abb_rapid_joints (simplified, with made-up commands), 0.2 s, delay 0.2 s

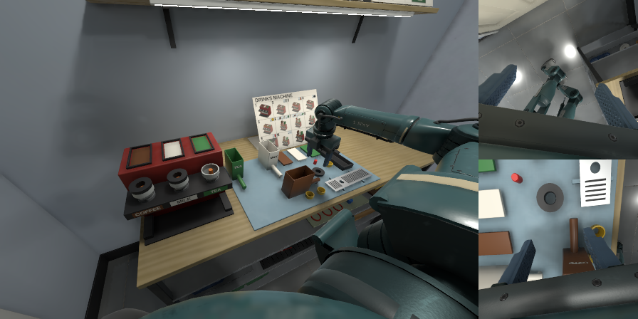R joints 103 92 -109 91 -101 85 93, 357 -602 129, -1 -19 -98, -100 4 0, 68. L joints 148 78 -117 109 -69 114 -108, 340 400 350, 0 -1 -100, 64 -76 1, 110. Torso joints 389. Base. Head -34 38. Camera 101 -48 530, 65 -44 -62, -56 -83 0
T_ROB_R: MoveAbsJ [103.5,91.6,-108.7,90.9,-101.4,85.5,92.7], v10, fine, tool0;
T_ROB_R: g_MoveTo 68.0;
T_ROB_L: MoveAbsJ [147.6,78.4,-116.8,108.6,-69.1,114.2,-107.7], v10, fine, tool0;
T_ROB_L: g_MoveTo 110.0;
Set_torso [389.1];
Set_base [0.0,0.0,0.0];
Set_head [-34.0,38.0];

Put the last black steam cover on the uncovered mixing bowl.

T_ROB_R: MoveAbsJ [96.5,86.0,-111.9,73.6,-96.1,75.9,90.6], v400, fine, tool0;
Set_base [-0.1,-0.1,0.0];
Set_head [-33.9,37.9];
